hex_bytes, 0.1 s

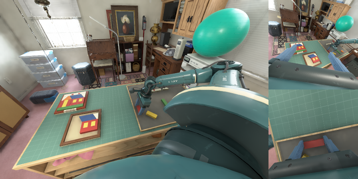R 28 475 383, -29 95 -8, -26 0 97, 66. L -438 115 103, 33 33 88, 94 -8 -33, 110. Base. Head -43 39. Camera 1361, 0 63 78, 100 0 0

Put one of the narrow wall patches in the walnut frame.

8238007928008008007CB800800800800800800000800800800800800
